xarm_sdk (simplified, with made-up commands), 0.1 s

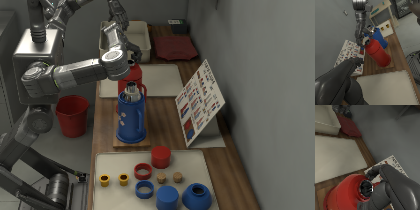R 398 120 300, 1 -1 -100, 80 60 0, 67, tips 14 5 124, 24 87 125, 6 88 125, -10 41 64, -22 40 57. L 326 405 371, 0 0 -100, -42 91 0, 96, tips 15 30 112, 21 -123 113, 4 -123 114, -12 -124 110, -29 -119 90. Base. Camera 341 -1527 1181, 10 82 -57, 99 -10 4
right.set_servo_cartesian([397.5, 120.4, 299.5, 180.0, 0.5, 126.6])
right.set_gripper_position(596)
right.move_thumb(14.4, 5.2, 124.4)
right.move_index(23.5, 87.4, 125.2)
right.move_middle(6.3, 87.8, 125.3)
right.move_ring(-9.9, 41.2, 63.8)
right.move_little(-21.9, 39.9, 57.1)
left.set_servo_cartesian([325.5, 405.3, 370.8, -179.9, -0.2, -154.9])
left.set_gripper_position(850)
left.move_thumb(15.3, 30.3, 112.1)
left.move_index(20.9, -123.1, 112.8)
left.move_middle(4.0, -123.4, 113.8)
left.move_ring(-12.2, -124.3, 110.4)
left.move_little(-28.9, -119.5, 89.9)
base.move(0.0, 0.0, 0.0)

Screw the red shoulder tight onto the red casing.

right.set_servo_cartesian([398.2, 120.8, 298.7, 180.3, -0.1, 151.6])
right.set_gripper_position(598)
right.move_thumb(14.4, 5.4, 124.4)
right.move_index(23.5, 87.6, 125.2)
right.move_middle(6.2, 88.1, 125.3)
right.move_ring(-9.9, 41.1, 64.5)
right.move_little(-21.6, 39.7, 58.0)
left.set_servo_cartesian([325.3, 405.2, 370.7, -179.9, -0.2, -154.9])
left.move_thumb(15.0, 31.0, 112.4)
left.move_index(21.0, -122.9, 112.9)
left.move_middle(4.0, -123.4, 113.9)
left.move_ring(-12.2, -124.4, 110.4)
left.move_little(-29.2, -120.1, 89.2)
base.move(-0.1, 0.0, 0.0)
